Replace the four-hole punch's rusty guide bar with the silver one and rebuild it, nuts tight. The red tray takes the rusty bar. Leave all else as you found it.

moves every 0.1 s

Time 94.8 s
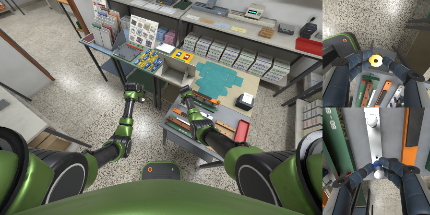C560 R549725392500600499448499414008t500488645i512513646m488512647e546642295 L458698379500600500537500593018t500520645i512485647m488483646e443653277

hold
R500506499
R500512498
R500516498
R500514498
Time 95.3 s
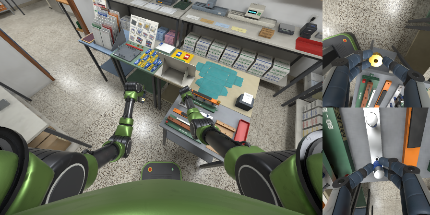C560 R548729392500600499448499414008t500488645i512513646m488512647e546641296 L458698379500600500537500593018t500520645i512485647m488483646e443653277

R500511499
R500510498
R500508498
R500507499
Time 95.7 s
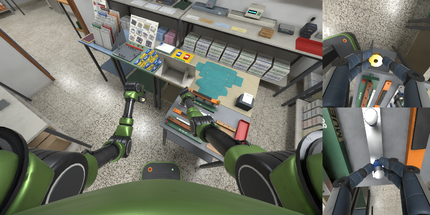C560 R549733392500600499448499414008t500488645i512513646m488512647e546639299 L458698379500600500537500593018t500520645i512485647m488483646e443653277

R500507499
R500507498
R500505498
hold
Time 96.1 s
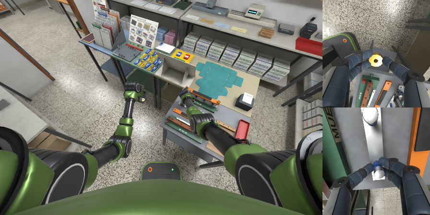C560 R549735392500600499448499414008t500488645i512513646m488512647e546638301 L458698379500600500537500593018t500520645i512485647m488483646e443653277

hold
hold
hold
R500498498t500503499i500497499m500497499
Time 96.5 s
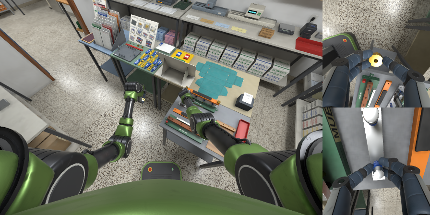C560 R548735392500600499448499414008t500488645i512513646m488512647e546637302 L458698379500600500537500593018t500520645i512485647m488483646e443653277

Rt500501500i500500501m500500501
R500497498t500499500i500502500m500502500
R500495498t500497500i500503500m500503500
R500487498t500496499i500504499m500504499
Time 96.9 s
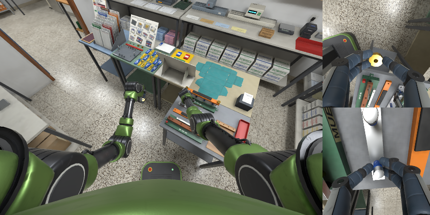C560 R548735392500600499448499414012t500486645i512515647m488514647e546638301 L458698379500600500537500593018t500520645i512485647m488483646e443653277

R500478498t500491500i500508500m500509500
R500468491t500486500i500513500m500514500
R499464480t500488501
R498470464
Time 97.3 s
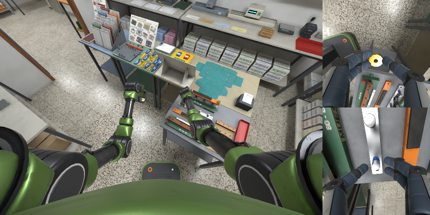C560 R548727390500600499448500415035t500473645i512525646m488525647e546644293 L458698379500600500537500593018t500520645i512485647m488483646e443653277

R497481450
R497492438
R497497432
R497499429
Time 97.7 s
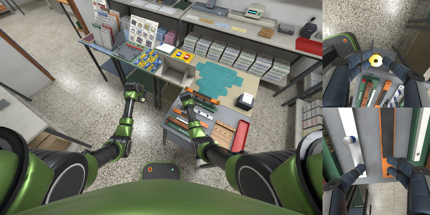C560 R547722376500600500448500414041t500471646i512529646m488529647e547654273 L458698379500600500537500593018t500520645i512485647m488483646e443653277

R497500429
R497500428
R497500430
R497500435
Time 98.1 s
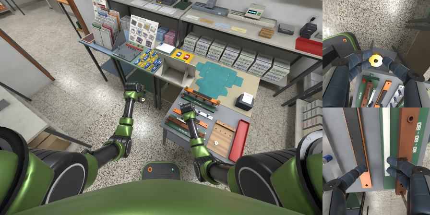C560 R546722351500600500448500414041t500471646i512529646m488529647e549659250 L458698379500600500537500593018t500520645i512485647m488483646e443652277

R497501443
R498508458
R499515472
R499520485
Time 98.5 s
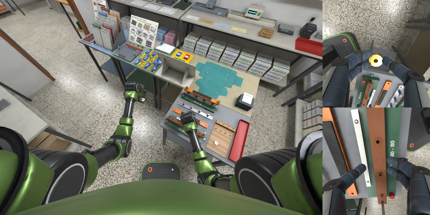C560 R545724336500600500448500414041t500471646i512529646m488529647e552659236 L458698380500600500537500593018t500520645i512485647m488483646e443652278

R499521493
R500514498
R500508499
R500502499
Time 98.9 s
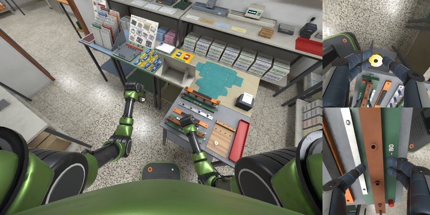C560 R545729334500600499448499414041t500471646i512529646m488529647e552659235 L458698380500600500537500593018t500520645i512485647m488483646e443652278

hold
hold
hold
Rt500505500i500495500m500495500
hold
